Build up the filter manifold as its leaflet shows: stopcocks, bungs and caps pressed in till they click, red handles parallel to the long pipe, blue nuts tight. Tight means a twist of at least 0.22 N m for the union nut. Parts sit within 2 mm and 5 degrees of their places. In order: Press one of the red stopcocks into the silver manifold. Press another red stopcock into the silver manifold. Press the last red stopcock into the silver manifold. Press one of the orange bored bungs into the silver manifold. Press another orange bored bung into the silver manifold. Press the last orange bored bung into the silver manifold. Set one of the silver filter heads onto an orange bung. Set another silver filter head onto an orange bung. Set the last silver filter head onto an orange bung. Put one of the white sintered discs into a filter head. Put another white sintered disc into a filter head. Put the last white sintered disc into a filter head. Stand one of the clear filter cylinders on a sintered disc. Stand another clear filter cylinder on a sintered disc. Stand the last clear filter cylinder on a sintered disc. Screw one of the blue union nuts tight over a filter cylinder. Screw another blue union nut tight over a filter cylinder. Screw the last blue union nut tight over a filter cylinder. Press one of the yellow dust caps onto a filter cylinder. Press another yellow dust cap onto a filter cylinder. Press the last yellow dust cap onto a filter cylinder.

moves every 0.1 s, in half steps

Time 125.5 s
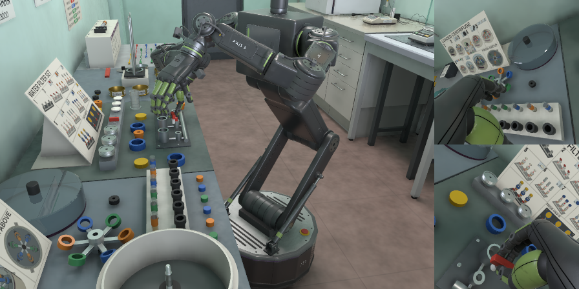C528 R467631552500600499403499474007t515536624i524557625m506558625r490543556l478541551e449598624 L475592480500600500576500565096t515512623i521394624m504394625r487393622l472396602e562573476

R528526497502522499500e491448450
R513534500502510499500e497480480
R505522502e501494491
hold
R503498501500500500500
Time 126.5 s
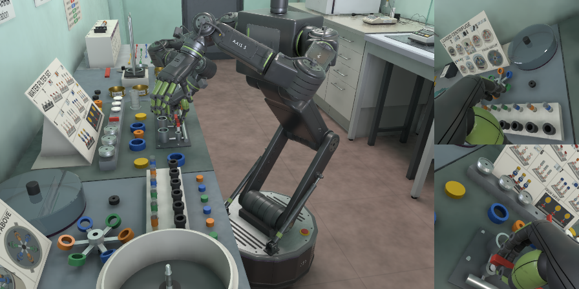C528 R470639553500600497401499485007t515536624i524557625m506558625r490543556l478541551e447591618 L475592481500600500576500565096t515512623i521394624m504394625r487393622l472396602e562573476

R501522502e498496501
R501514502
hold
hold
R503512501
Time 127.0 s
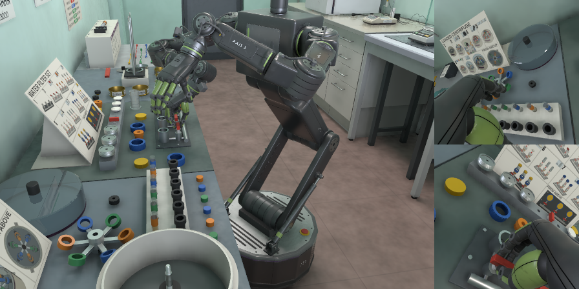C528 R470642553500600497401499485007t515536624i524557625m506558625r490543556l478541551e447591618 L475592480500600500576500565096t515512623i521394624m504394625r487393622l472396602e562573476

R503526501
R501532502i497489496
R500528500498500501500
R503526503
Rt503523491m500490495
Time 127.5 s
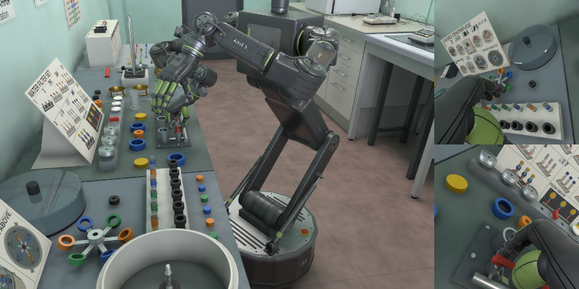C528 R470646553499600496401498485007t514536623i522557625m506558624r490543556l478541551e448593619 L475591481500600500576501565096t515512623i521394624m504394625r487393622l472396602e562573476

Rt504524490i499488495m500488495
Rt504525489m500488494
R501518502t504526488i498487494m500487494
R503506501m499487494
R503494501t504527488
R502488499t503527488i498486494m499486493
